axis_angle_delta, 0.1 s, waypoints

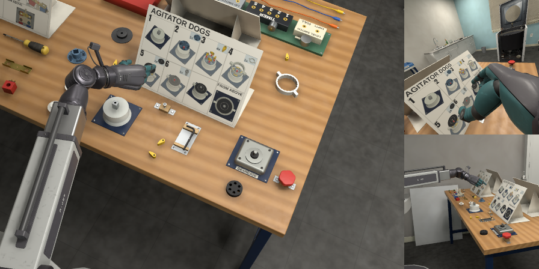R 740 225 259, 76 29 -58, 39 -92 5, 38, tips 15 8 122, 15 87 122, 6 36 87, -9 32 78, -18 32 70. Camera 64 -391 1377, 45 25 -86, 58 -81 7

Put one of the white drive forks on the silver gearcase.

position: -2.8 9.1 -4.0; rotation: -0.01 0.18 0.98 12.4; thumb: 0.0 0.0 0.0; index: 0.0 -0.1 0.0; middle: 0.1 0.0 0.0; ring: 0.0 0.0 -0.1; little: 0.0 0.1 0.0
